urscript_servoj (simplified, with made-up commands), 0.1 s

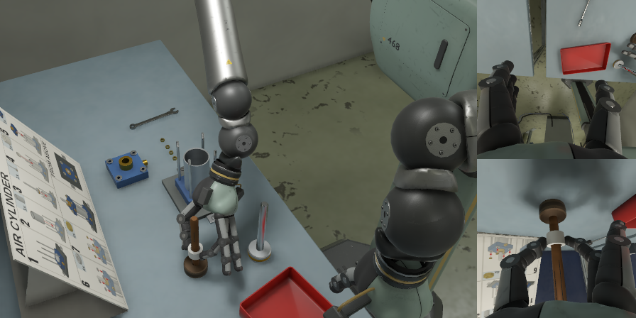R joints 96 20 -124 104 -29 -31 46, 605 16 72, 55 33 -77, -47 88 5, 24, tips 0 -23 144, 23 88 141, 0 19 146, -23 86 142. L joints -33 139 32 91 -77 39 -148, 537 402 340, 0 0 -100, 0 -100 0, 126, tips 0 76 145, 23 -74 147, 0 -74 147, -23 -74 147. Torso joints 816. Base. Camera 866 606 996, -35 -60 -72, -88 47 4
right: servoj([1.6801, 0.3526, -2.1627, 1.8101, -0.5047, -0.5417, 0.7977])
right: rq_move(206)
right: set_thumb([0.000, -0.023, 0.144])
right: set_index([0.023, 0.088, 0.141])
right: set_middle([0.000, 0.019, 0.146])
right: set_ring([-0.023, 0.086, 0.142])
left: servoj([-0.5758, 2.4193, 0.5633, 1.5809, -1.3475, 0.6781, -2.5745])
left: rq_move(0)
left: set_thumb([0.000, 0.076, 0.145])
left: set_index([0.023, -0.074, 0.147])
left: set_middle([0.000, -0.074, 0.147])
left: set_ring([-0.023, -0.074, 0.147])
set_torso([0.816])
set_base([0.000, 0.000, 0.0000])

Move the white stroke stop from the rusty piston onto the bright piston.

right: servoj([1.7605, 0.3674, -2.1313, 1.8617, -0.5829, -0.5033, 0.8650])
right: rq_move(236)
right: set_thumb([0.000, -0.014, 0.142])
right: set_index([0.023, 0.090, 0.140])
right: set_middle([0.000, 0.005, 0.142])
right: set_ring([-0.023, 0.084, 0.143])
left: servoj([-0.5733, 2.4214, 0.5628, 1.5783, -1.3503, 0.6813, -2.5773])
set_torso([0.814])
set_base([0.000, 0.000, 0.0004])
